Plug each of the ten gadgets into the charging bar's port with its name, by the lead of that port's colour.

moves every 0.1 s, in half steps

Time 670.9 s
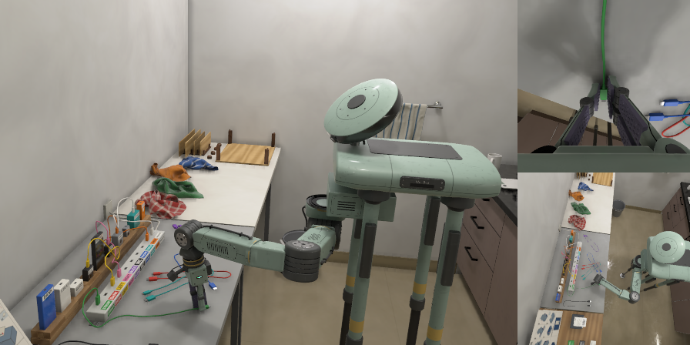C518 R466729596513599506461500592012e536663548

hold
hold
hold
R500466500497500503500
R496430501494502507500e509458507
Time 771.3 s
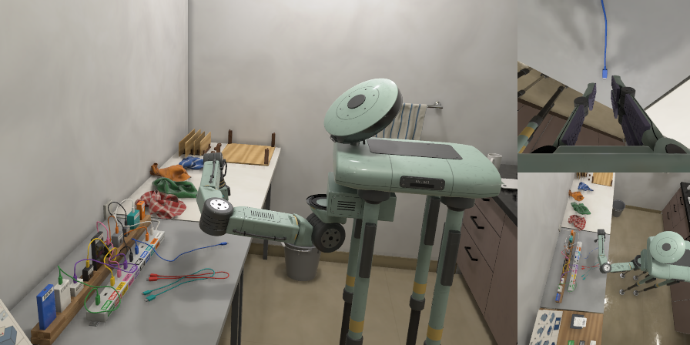C518 R473708708513599506454500589025e475664616

hold
R500502500
hold
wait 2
R498530501
R496560501
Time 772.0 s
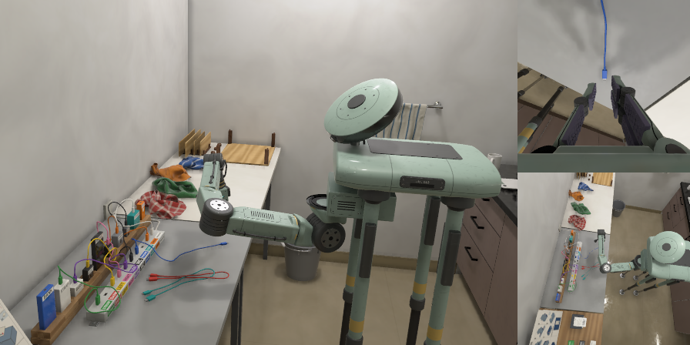C518 R473710708513599506454500589025e475665616

R497580503e496538493
R497578503e497532497
R501566502e497530497
R503548503e498524499
R502524501
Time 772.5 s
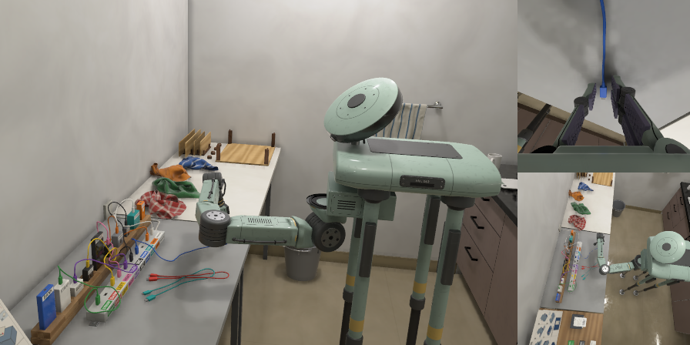C518 R473727709513599506454501589025e474674616

hold
hold
R500502500500500500475
hold
hold
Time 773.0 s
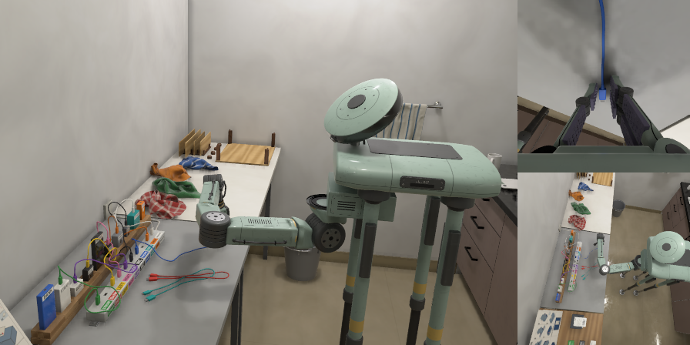C518 R473729709512599507454500589018e474674615

hold
hold
hold
hold
hold
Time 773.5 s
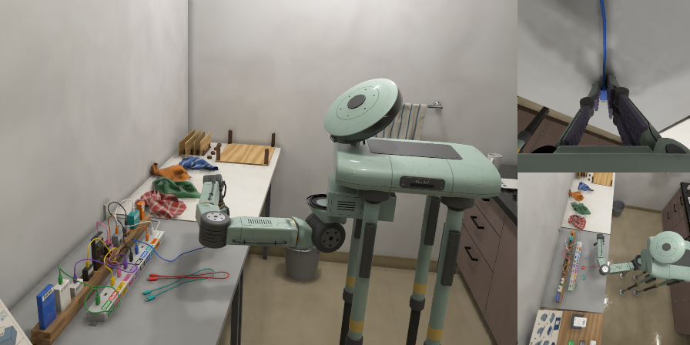C518 R473729709513599506454500589012e474674615

hold
hold
R500466500499504504500
R499432498496506507500
R488410490492512514500e505438512
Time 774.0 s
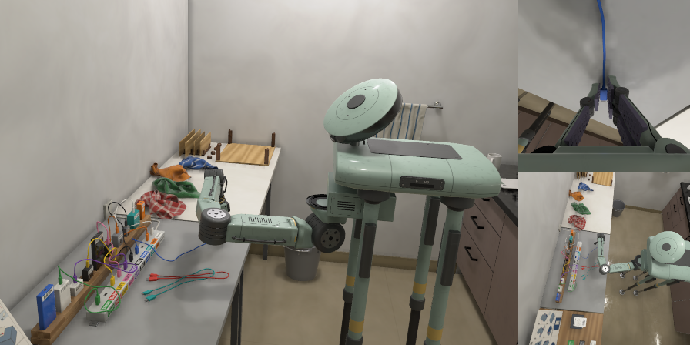C518 R473722709510599505456500590011e474670616

R476408483486516519500e509428513
R465412476485520523500e513426512
R462424473485522525500e515436504
R459432470484522527500e516442501
R459434470486522529500e518446495
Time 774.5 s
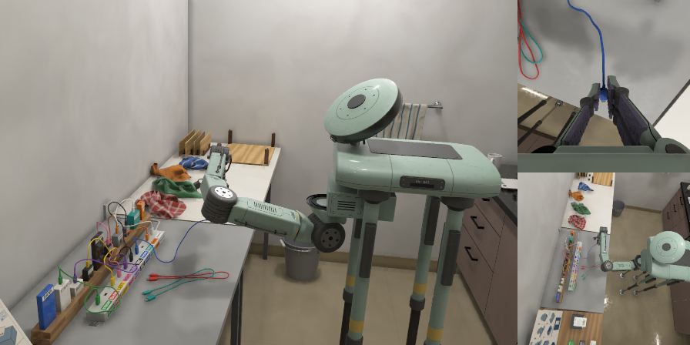C518 R464700702489599492472504596011e478653618

R459436470486522529500e519452491
R459438468484522527500e522454490
R457438467484520527500e522456488
R459438468484520527500e523458484
R457436467484520529500e524460482
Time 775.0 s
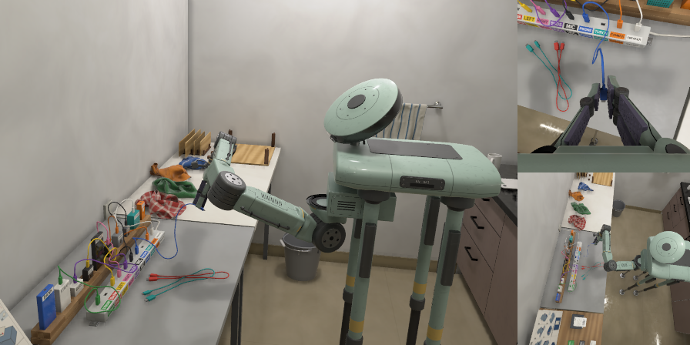C518 R453682694461591484490513599011e484640614

R457438467482520528500e526462482
R453438466482520528500
R452442464484520529500e515490469
R444450457487520530500e508510457
R432458447489518530500e514512444
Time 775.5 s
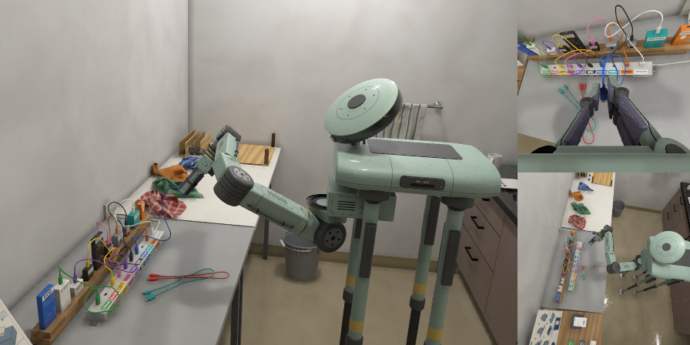C518 R441668685438576481502526596011e489636607

R423468441493518531500e511530432
R417478435495516532500e507550425
R413494432500512529500
R409502431503512528500
R413504434505512526500
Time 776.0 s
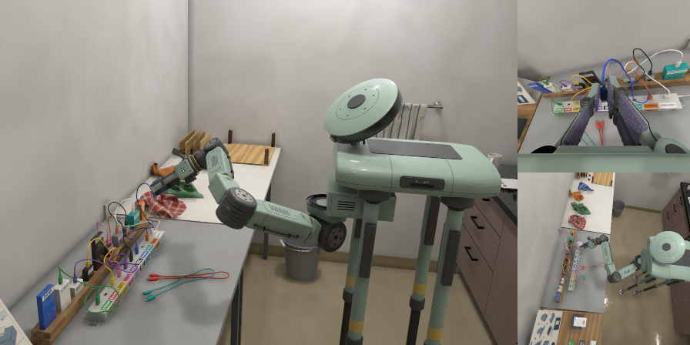C518 R417662666416554489508532594011e492646588

R415504434505512526500
R411506433505510526500
R411506433505510526500
R412510436507512525500
R415516439512512524500
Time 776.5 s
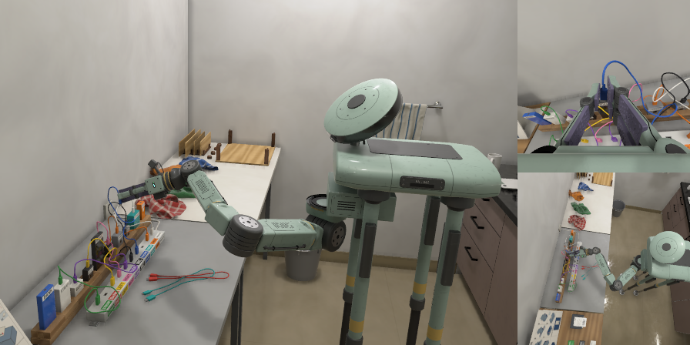C518 R393663648406533500510530595011e498661573

R425532448521508522500
R438548462530506519500
R457562482534504512500
R475570493534502505500
R487568501524500503500
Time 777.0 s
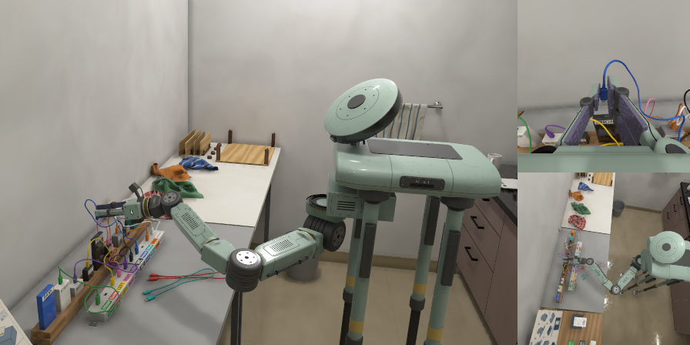C518 R379676640402518511512507599011e499686569

R494562500516500502500
R498536501
hold
hold
hold
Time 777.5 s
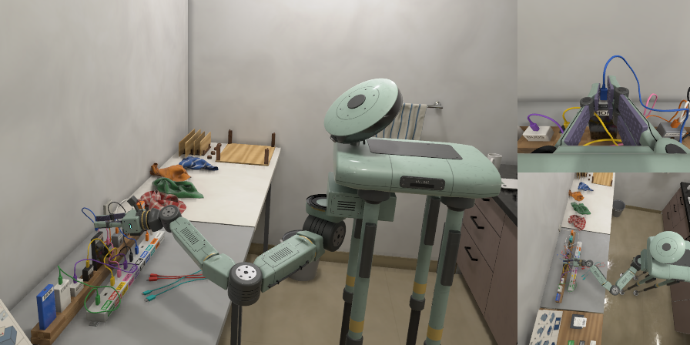C518 R378684640402516512512500599011e500695570

R500506500
R498512501
R498516501
R500514500
R501512498
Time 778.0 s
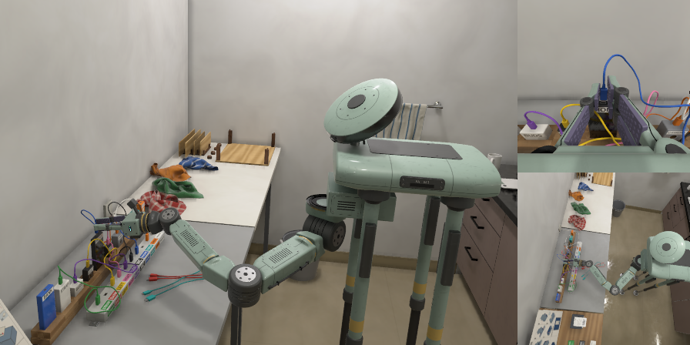C518 R378687640402516512512500599011e500696570

R500512500
R500516500
R500522500
R498526499
R498532499
